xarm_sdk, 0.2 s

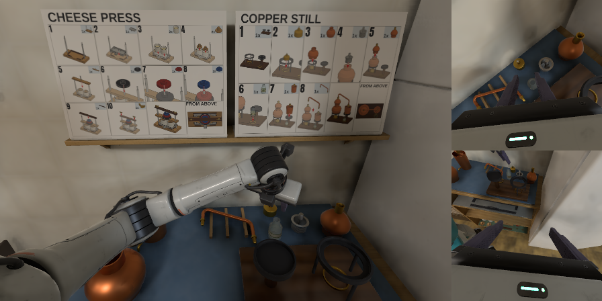R 316 -322 1131, 51 46 -73, 67 -74 0, 128. L 620 228 968, 55 11 -82, 14 -99 -4, 44. Base. Head 37 26. Camera 143 55 1389, 71 54 -44, 60 -80 0
right.set_servo_cartesian([316.1, -322.1, 1130.9, 179.7, -43.2, 42.3])
right.set_gripper_position(850)
left.set_servo_cartesian([620.2, 228.4, 968.2, -177.4, -34.4, 6.5])
left.set_gripper_position(291)
base.move(0.0, 0.0, 0.0)
head.move(37.2, 26.4)

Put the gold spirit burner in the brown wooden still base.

right.set_servo_cartesian([316.1, -322.3, 1130.8, 179.8, -43.2, 42.3])
left.set_servo_cartesian([646.0, 225.5, 938.3, -178.4, -33.7, 15.6])
